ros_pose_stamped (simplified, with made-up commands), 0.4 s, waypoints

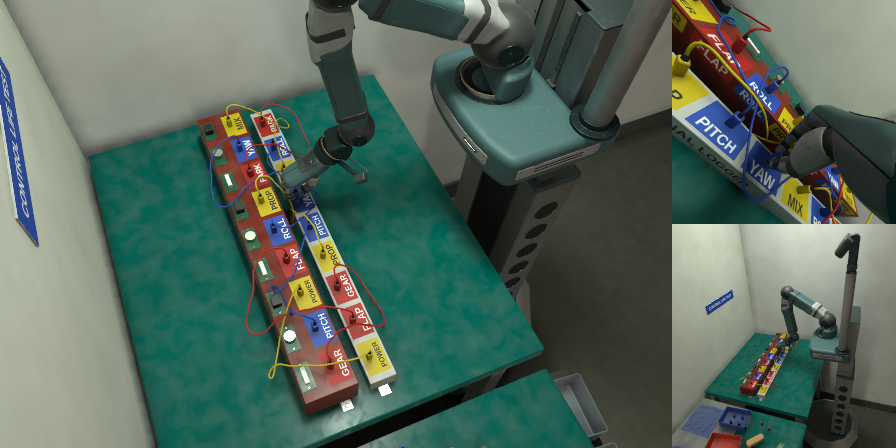R 445 -89 68, 9 -18 -98, 99 -3 10, 1, tips 15 35 125, 16 57 126, 7 45 63. Base. Camera 689 729 1226, -21 -51 -83, -92 38 0
pose: {position: {x: 0.4451, y: -0.0891, z: 0.0684}, orientation: {x: 0.717, y: 0.689, z: -0.032, w: 0.097}}
gripper: {position: 0.0008}
thumb: {thumb_x: 0.0146, thumb_y: 0.0349, thumb_z: 0.1249}
index: {index_x: 0.0159, index_y: 0.0566, index_z: 0.1261}
middle: {middle_x: 0.0068, middle_y: 0.0447, middle_z: 0.0633}
base: {forward: 0.0000, left: 0.0000, turn_left: 0.000}

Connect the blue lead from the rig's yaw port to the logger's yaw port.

pose: {position: {x: 0.4448, y: -0.0891, z: 0.0599}, orientation: {x: 0.717, y: 0.689, z: -0.032, w: 0.097}}
gripper: {position: 0.0000}
thumb: {thumb_x: 0.0177, thumb_y: 0.0630, thumb_z: 0.1129}
index: {index_x: 0.0209, index_y: 0.0287, index_z: 0.1131}
middle: {middle_x: 0.0067, middle_y: 0.0446, middle_z: 0.0634}
